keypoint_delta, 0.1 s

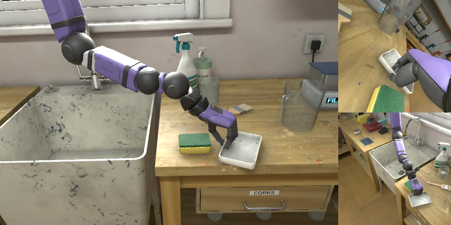R 151 469 673, 15 99 -7, 98 -15 -10, 1, tips 16 41 121, 21 61 122, 4 53 123, -12 50 120, -28 52 106. Base. Camera 488, -2 47 88, 100 4 0

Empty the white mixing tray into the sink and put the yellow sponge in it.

R500500500505499499496500500t506538475i499479492m501487493r500503499l500503501
